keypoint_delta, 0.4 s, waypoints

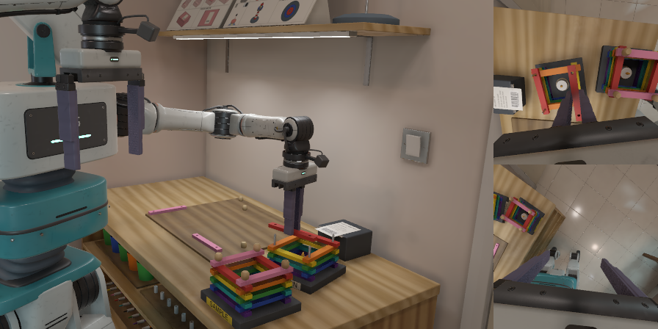R -224 166 764, 0 100 0, -49 0 -87, 128. L 130 433 1157, 0 100 0, -67 0 -74, 17. Base. Camera 572, 1 23 97, 100 -3 0

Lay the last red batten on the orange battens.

R500500500 L499503492512500512490500487
